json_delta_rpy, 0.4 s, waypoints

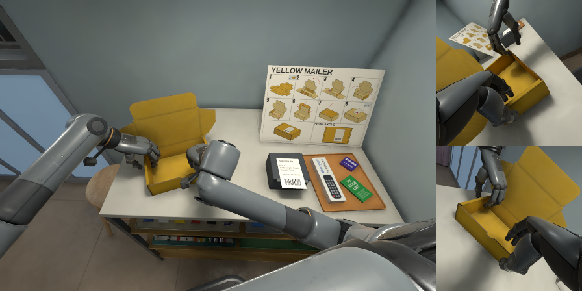R 463 -60 95, 5 1 -100, 98 21 5, 40, tips 17 19 123, 26 75 125, 6 75 125, -15 75 121. L 557 107 68, 0 -1 -100, 0 100 -1, 30, tips 17 -23 124, 26 -70 125, 6 -70 125, -15 -70 121. Base. Head -17 50. Camera 124 -22 621, 61 -19 -77, -29 -96 0

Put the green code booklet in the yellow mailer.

{"right": {"position": {"x": -0.4, "y": -0.3, "z": 67.9}, "rotation": {"roll": -0.1, "pitch": 0.1, "yaw": 0.0}, "grip": 0.42, "thumb": {"thumb_x": 0.1, "thumb_y": 0.0, "thumb_z": 0.0}, "index": {"index_x": -0.5, "index_y": -0.4, "index_z": 0.1}, "middle": {"middle_x": 0.0, "middle_y": 0.1, "middle_z": 0.0}, "ring": {"ring_x": 0.5, "ring_y": -0.4, "ring_z": -0.1}}, "left": {"position": {"x": 0.6, "y": -0.5, "z": 68.4}, "thumb": {"thumb_x": -0.1, "thumb_y": 0.6, "thumb_z": 0.0}, "index": {"index_x": 0.0, "index_y": 0.4, "index_z": -0.1}, "middle": {"middle_x": 0.0, "middle_y": -0.1, "middle_z": 0.0}, "ring": {"ring_x": -0.4, "ring_y": -0.6, "ring_z": 0.0}}, "head": {"pan": 0.1, "tilt": 0.0}}
